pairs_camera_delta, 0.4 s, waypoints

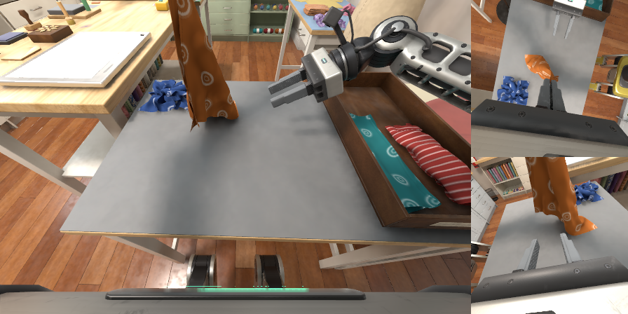R 92 -143 387, -87 29 41, 2 -79 61, 43. L -113 -294 233, 37 57 73, -2 80 -60, 2. Base. Head 0 53. Camera 352, 0 -61 -80

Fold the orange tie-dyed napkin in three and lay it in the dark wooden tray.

R: position x=-1 y=+4 z=-4 rotation rx=+0.5 ry=-6.0 rz=+4.6 grip=+3 | L: position x=+1 y=-3 z=-26 rotation rx=-0.4 ry=+0.7 rz=-0.6 grip=+4 | base forward=+0 left=+0 turn_left=+0.0
